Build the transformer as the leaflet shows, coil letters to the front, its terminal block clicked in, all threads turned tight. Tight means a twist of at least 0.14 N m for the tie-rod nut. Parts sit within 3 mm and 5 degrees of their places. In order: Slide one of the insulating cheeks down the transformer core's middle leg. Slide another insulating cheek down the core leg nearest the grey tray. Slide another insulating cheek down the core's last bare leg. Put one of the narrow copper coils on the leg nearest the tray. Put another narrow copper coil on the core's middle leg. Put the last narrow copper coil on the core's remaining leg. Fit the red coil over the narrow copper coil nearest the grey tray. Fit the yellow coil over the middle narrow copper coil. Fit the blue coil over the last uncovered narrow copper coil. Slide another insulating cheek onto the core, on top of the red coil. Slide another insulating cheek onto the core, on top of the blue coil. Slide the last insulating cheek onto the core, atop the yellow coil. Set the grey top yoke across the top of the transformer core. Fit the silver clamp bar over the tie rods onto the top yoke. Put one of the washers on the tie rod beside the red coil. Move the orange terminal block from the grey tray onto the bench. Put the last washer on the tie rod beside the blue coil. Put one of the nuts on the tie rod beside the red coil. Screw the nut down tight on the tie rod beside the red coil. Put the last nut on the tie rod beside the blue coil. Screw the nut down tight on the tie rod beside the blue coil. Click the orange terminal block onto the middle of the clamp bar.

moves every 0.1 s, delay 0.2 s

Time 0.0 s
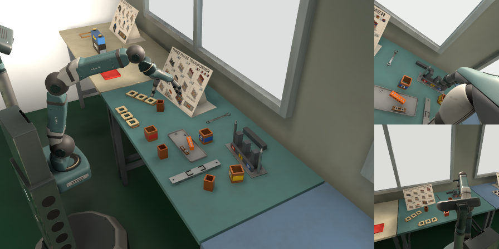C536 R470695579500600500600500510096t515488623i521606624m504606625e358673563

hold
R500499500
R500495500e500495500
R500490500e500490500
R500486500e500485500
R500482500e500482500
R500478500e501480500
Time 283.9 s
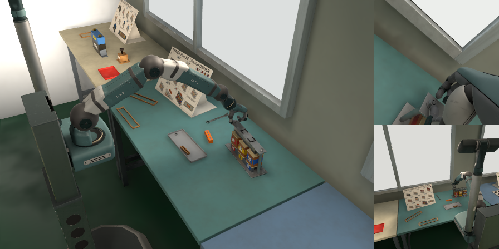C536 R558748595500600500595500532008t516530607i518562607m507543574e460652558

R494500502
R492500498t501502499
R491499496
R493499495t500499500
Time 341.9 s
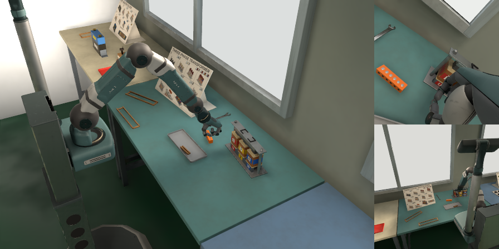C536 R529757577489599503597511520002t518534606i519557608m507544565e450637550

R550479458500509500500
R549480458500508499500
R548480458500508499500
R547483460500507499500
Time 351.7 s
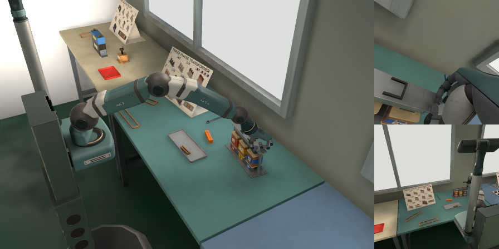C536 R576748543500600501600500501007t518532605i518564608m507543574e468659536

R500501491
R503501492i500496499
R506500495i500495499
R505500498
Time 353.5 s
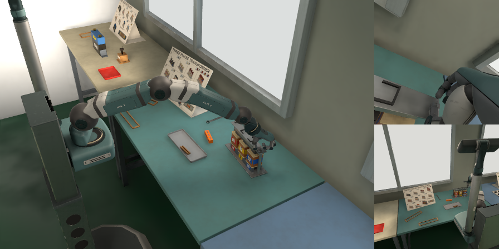C536 R580748542500600501600500501008t517529607i518563608m507543574e469663535

R490499499t500501500
R492500497
R496500495t499500501
R498500493499500500500
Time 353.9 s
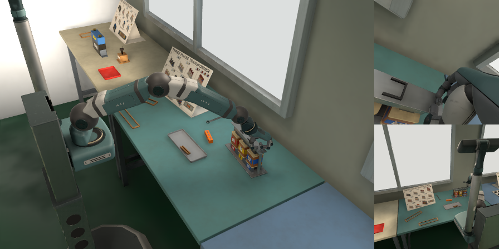C536 R576748543500600501600500501007t518531606i518564608m507543574e467659536

R499500491
R501501491
R505501493i500495498
R508500497
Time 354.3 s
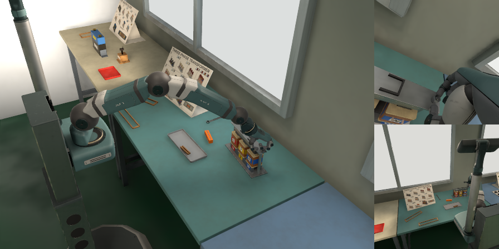C536 R577748540500600500600500501008t517531607i518566609m507543574e467659535

R510500501
R508500504i500501500
R504500505
R501500507t501501499
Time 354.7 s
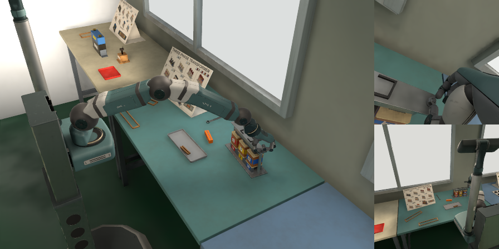C536 R580748539500600500600500501007t517530607i518562607m507543574e469662534

R501500508501500500500t502502498
R499500507
R495500504t502502498
R491500501t501502499
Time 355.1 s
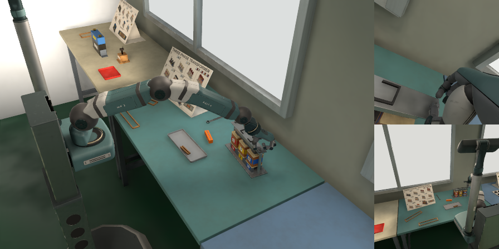C536 R580748543500600501600500501008t517530607i518563607m507543574e469663536

R490499499
R492500497t500500501
R496500495
R498501492499500500500i500497500
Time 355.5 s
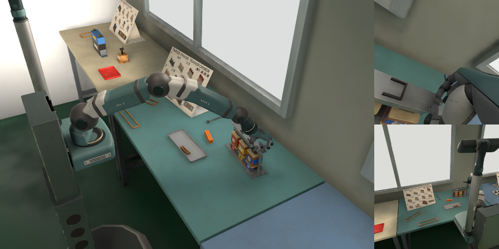C536 R577748543500600501600500501007t518531606i518565608m507543574e467659536

R498501490
R501501491i500495499
R505501494i500494498
R508500497
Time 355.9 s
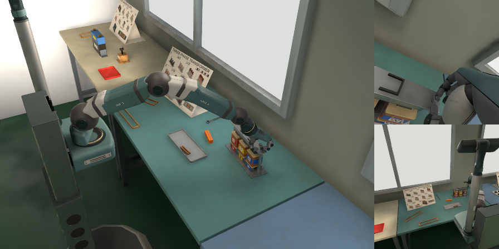C536 R577748540500600500600500501008t518531607i517566609m507543574e467658535

R510500500
R508500503i500501500
R504500506
R501500507501500500500t500501499
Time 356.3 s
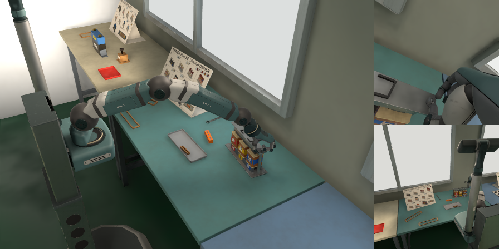C536 R580748539500600500600500501006t518530607i518561607m507543574e469662534

R501500508i500501500
R499501507t502502498
R495501504
R491500501t501502499
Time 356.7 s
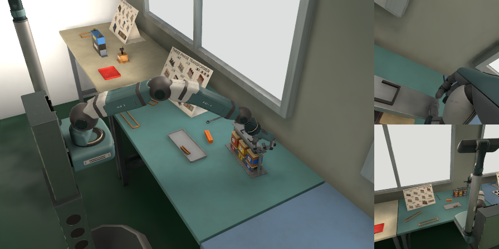C536 R580748542500600501600500501008t517529607i518563608m507543574e469663535

R490499499
R492500497t499500500
R496500495
R497500492
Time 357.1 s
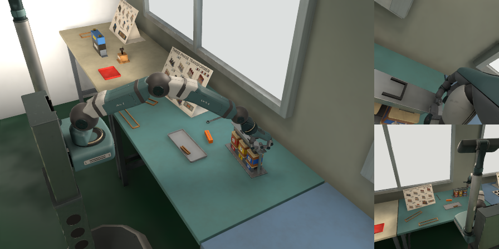C536 R577748543500600501600500501007t518531606i518565608m507543574e467659536

R498501490499500500500i500497499
R501501491i500495499
R505501494i500494498
R506500497i500495498
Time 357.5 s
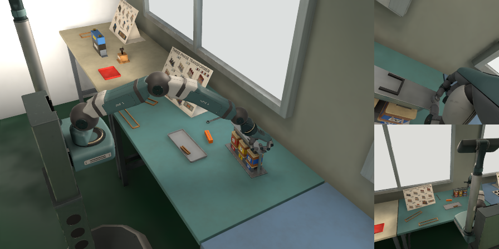C536 R577748540500600500600500501008t517531606i517566609m507543574e467659535

Ri500497499
Ri500501500
hold
hold
R505500501
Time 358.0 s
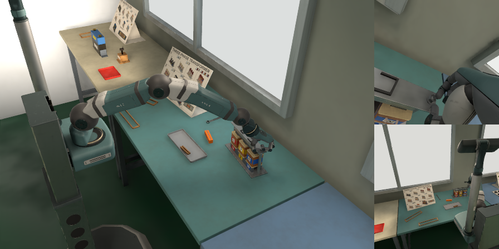C536 R578748539500600500600500501006t517531606i518562607m507543574e468660534

R508500502
R506500505
R504499507501500500500
R502500508t502501500
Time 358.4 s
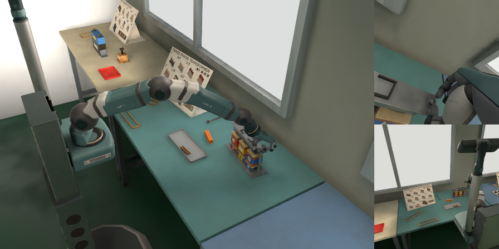C536 R580748540500600500600500501008t516530607i518563607m507543574e469663535

R501500507501500500500
R497500505t503502499
R493500503
R490499500
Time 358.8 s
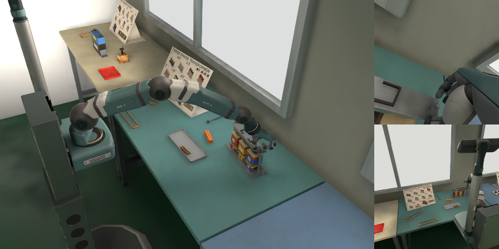C536 R580748543500600501600500501008t518530607i518563607m507543574e469662536

R491499498t499500500
R494500496
R497501493i500499500
R498501490499500500500i500498500
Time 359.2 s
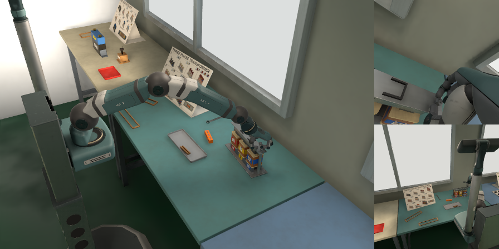C536 R577748543500600501600500501008t518531607i518565608m507543574e468659536

R499501490i500496500
R503501493i500495499
R507501496
R509500499i500496498
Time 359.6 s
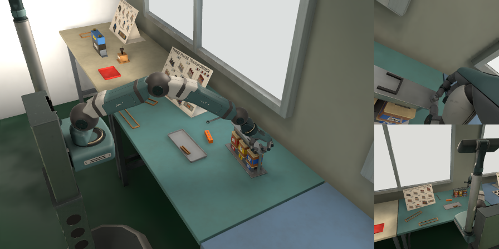C536 R577748540500600500600500501008t517531607i518565609m507543574e467658535

R509499502i500499499
R506500504i500501500
R503500506501500500500
R502500508
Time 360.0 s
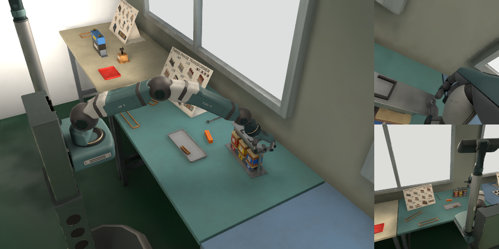C536 R580748540500600500600500501008t517529608i518562607m507543574e469663535

R501500508t502502498
R497500506
R493501503t502503498
R491500500
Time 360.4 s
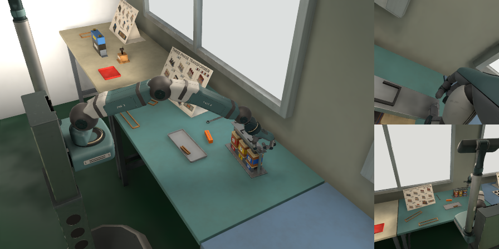C536 R580748543500600501600500501007t518530607i518563608m507543574e469662536

R491499498t499500500
R493500495t499499500
R496501493
R498501491
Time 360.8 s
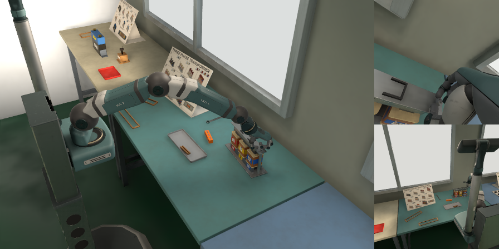C536 R577748543500600501600500501008t518531606i518565608m507543574e467658536

R499501490i500496499
R503501493499500500500i500495498
R507501496i500494498
R509500499500500500500
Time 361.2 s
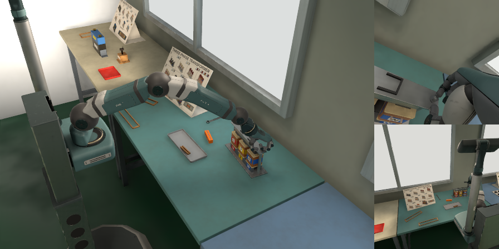C536 R577748539500600500600500501008t517531606i517564608m507543574e468659534

R510500501i500499500
R506500504i500501500
R503499507501500500500
R502500508i500502500
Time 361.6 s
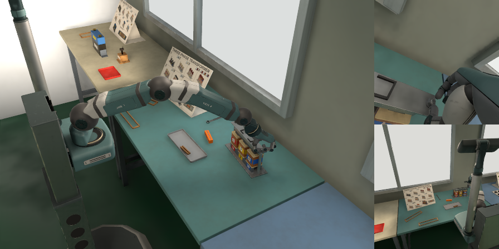C536 R580748539500600500600500501008t517529607i518562607m507543574e469663534

R501501508t502502499
R497501505t502503499
R493500503t502503499
R491500500
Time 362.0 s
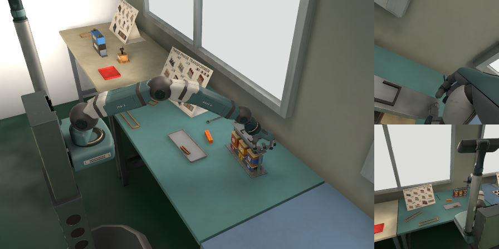C536 R580748543500600501600500501008t517530607i518563607m507543574e469662536

R491499498t500499500
R493500496
R496500493i500498500
R498501491
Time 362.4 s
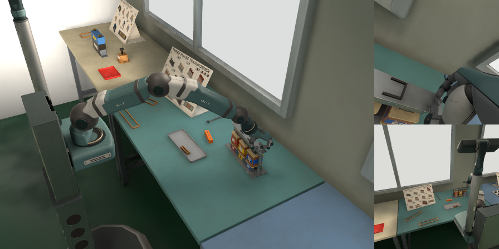C536 R577748543500600501600500501008t518531606i518566608m507543574e468659536

R500501490499500500500i500495499
R503501493i500494498
R506501496i500494498
R505500498
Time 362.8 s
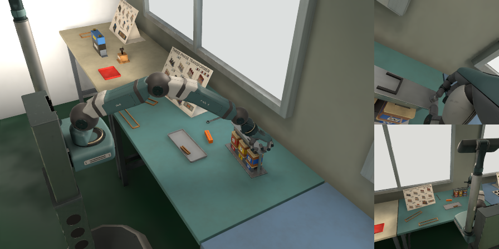C536 R577748539500600500600500501008t518530606i518564608m507543574e468659534

Ri500499500
R500500500i500502500
Ri500502501
hold
hold
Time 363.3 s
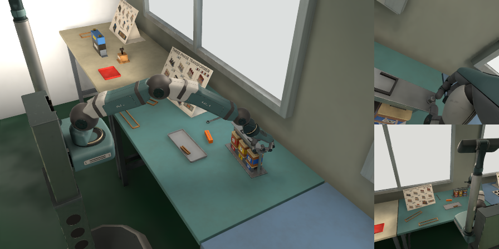C536 R578748539500600500600500501007t518531606i518562607m507543574e468661534

R504500501
R507500503
R506500505501501500500
R503499506
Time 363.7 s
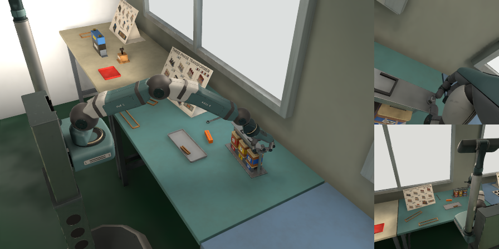C536 R579748539500600500600500501007t518531606i518563608m507543574e469663534

R502500507501500500500t501502499
R501501508
R498501506
R493501503t501503499
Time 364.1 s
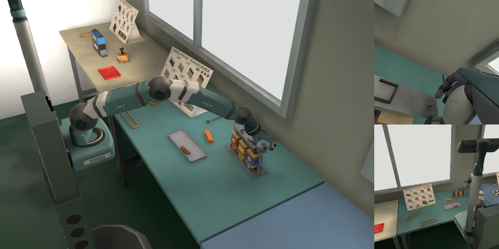C536 R580748541500600501600500500009t516529607i518563608m507543574e469663535

R490500500
R490499498t500500499
R494500496t500499500
R497501493
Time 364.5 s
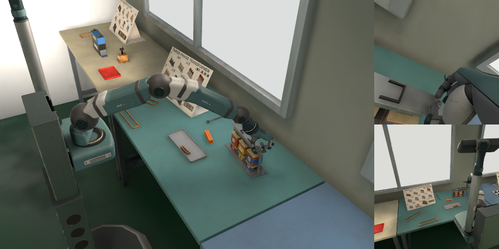C536 R578748543500600502600500501006t518532606i518563608m507543574e468660536

R498501490499500500500i500497499
R499501489
R503501492i500495497
R507501496
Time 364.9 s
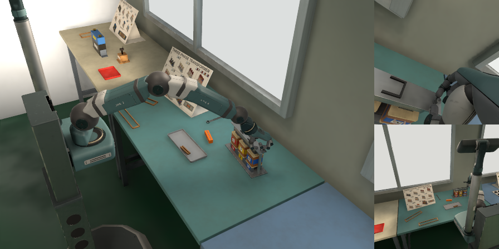C536 R577748541500600501600500501009t518531606i518567609m507543574e467658535

R509501500i500496498
R509500502i500499500
R506500504i500501501
R503499506
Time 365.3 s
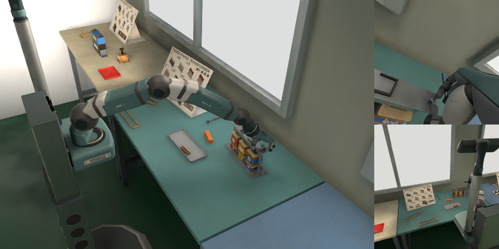C536 R579748539500600500600500500007t518531606i518562606m507543574e469661534

R502500507501500500500
R501501508t501502499
R498501506
R494501503t502503498
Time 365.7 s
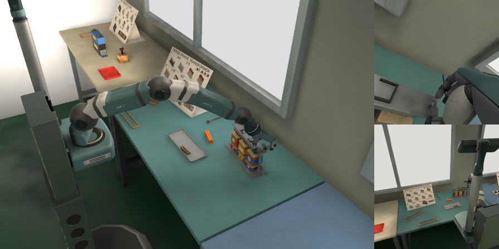C536 R580748541500600501600500501008t516529607i518563607m507543574e469663535

R490500500t501502499
R490499498t501500500
R493500496t500499500
R497501493
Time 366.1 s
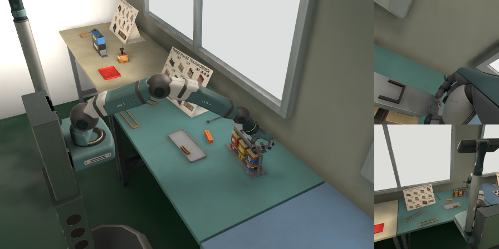C536 R578748543500600501600500501006t518532606i518563607m507543574e468660536

R498501490t499499500
R499501490499500500500
R503501493i500495499
R507501496i500495499
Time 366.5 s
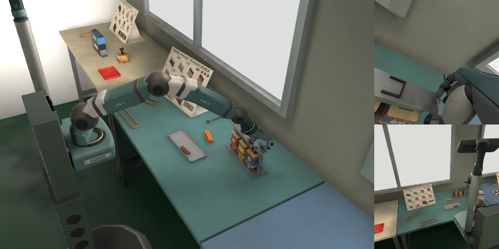C536 R577748540500600501600500501009t518531606i518566608m507543574e467658535

R509501499
R509500501i500499500
R506500504501500500500i500501500
R503499507
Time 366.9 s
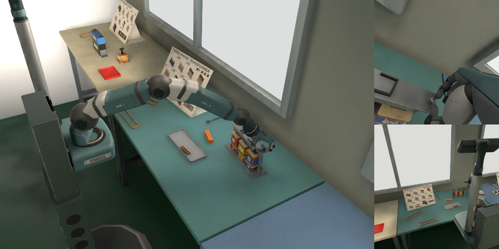C536 R579748539500600500600500501007t517530606i518561607m507543574e469661534

R502500508501500500500t501502499
R501501507i500501500
R498501506t503503499
R494501504
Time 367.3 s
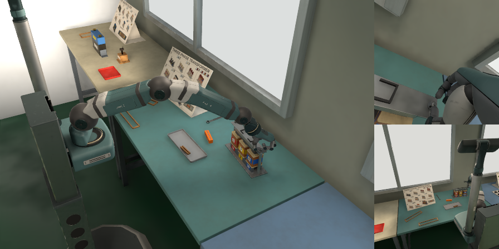C536 R580748541500600501600500501008t516529607i518562608m507543574e469663535

R491500500
R490499498t499500500
R493500496
R496501494t499499500
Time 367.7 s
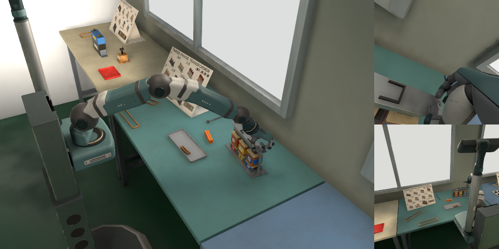C536 R577748543500600501600500501006t518532606i518564608m507543574e468659536

R498501492i500496499
R499501491499500500500
R503501493i500495498
R506502496i500495499
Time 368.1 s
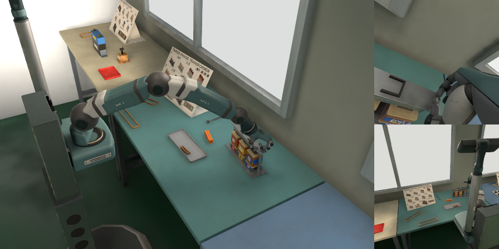C536 R577748541500600501600500501009t517531606i518567609m507543574e467658535

R505501498i500496499
Ri500499500
Ri500501500
hold
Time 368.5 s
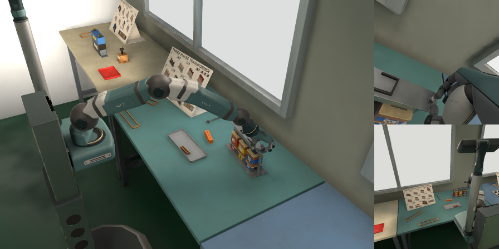C536 R578748539500600500600500501006t517531606i518561607m507543574e468660534

R501501500i500502500
R504500501
R507500503
R506500505501500501500
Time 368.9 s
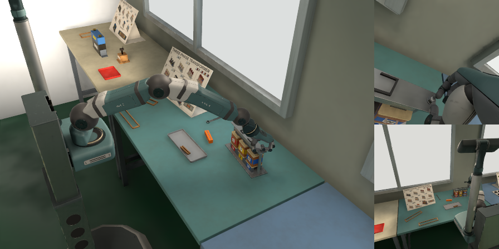C536 R578748539500600500600500501007t517531606i518562607m507543574e468661534

R503500506
R502500507
R501500508501500499500t502502499
R498501506
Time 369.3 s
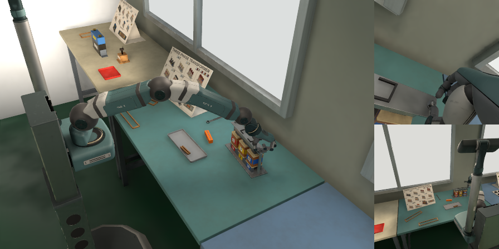C536 R580748541499600501600501501008t516529607i518563607m507543574e469663535

R494501503t503502498
R491500500t502501499
R490499498t500500499
R493500496t499500501
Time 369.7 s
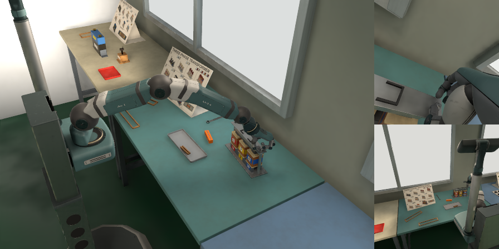C536 R578748543500600502600500501007t518531606i518563607m507543574e468660536

R497500493499500501500i500498500
R498500491i500496500
R499501492i500495499
R503501494
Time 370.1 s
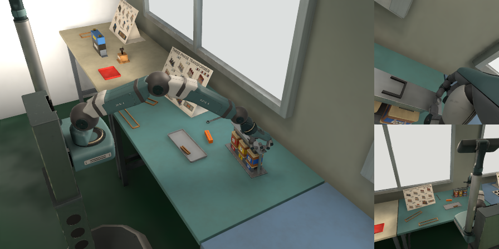C536 R577748542500600501600500501008t518531606i518567609m507543574e467658535

R507502496i501495498
R509502499500500500500
R509500502i500499500
R506499504i500501501
